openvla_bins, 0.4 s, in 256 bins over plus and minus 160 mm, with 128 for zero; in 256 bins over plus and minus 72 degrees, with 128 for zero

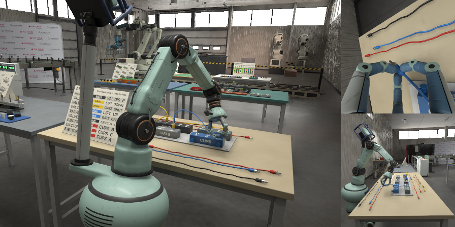R 251 116 1186, 15 94 -31, -27 34 90, 11, tips 0 -11 131, 13 6 132, -13 6 133. Base. Camera 510, 3 -97 -25

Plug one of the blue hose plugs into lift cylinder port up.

113 60 152 144 159 139 0 128 127 128 128 128 128 128 128 128 128 128 128
